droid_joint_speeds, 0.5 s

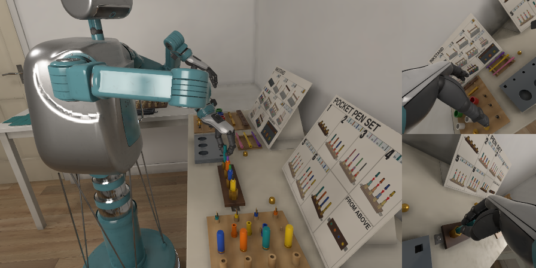R joints 94 17 -108 108 -125 106 -39, 470 -111 74, 5 -5 -100, 67 -74 7, 4, tips 16 37 124, 23 53 124, 6 61 125. L joints 51 48 -24 144 52 -115 56, 409 239 225, 0 0 -100, -100 0 0, 96, tips 15 12 123, 21 -106 124, 4 -106 125. Torso joints 286. Base. Camera 388 -909 492, 0 92 -40, 100 -3 -7

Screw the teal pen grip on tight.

[0.13, -0.47, -0.20, -1.22, 1.37, 0.06, 1.18, 1.00, -0.002, 0.001, 0.000, 0.001, 0.002, 0.003, -0.001, -0.003, -0.002, 0.00, 0.00, 0.00, 0.00, 0.00, 0.00, 0.00, 0.00, 0.000, 0.000, 0.000, 0.000, 0.000, 0.000, 0.000, 0.000, 0.000, 0.001, 0.000, 0.000, 0.000]
